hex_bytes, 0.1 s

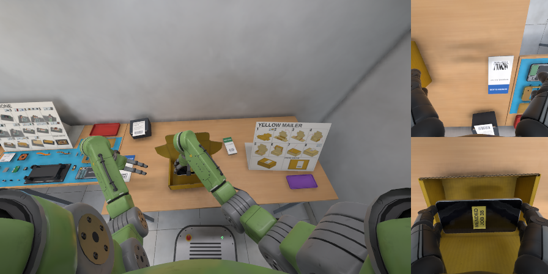R -75 749 326, 1 100 0, -100 1 -9, 126, tips 19 -81 142, 18 80 143, -18 80 143, -18 -81 143. L -399 730 301, 0 100 4, -100 0 0, 126, tips 19 101 127, 18 -102 129, -18 -101 129, -18 103 129. Base. Head 0 55. Camera 863, 0 82 57, 100 0 0

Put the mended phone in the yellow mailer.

8027FC80F800800800000800800800800800800800800800800800800800800800800800800000800800800800800800800800800800800800800800800800800
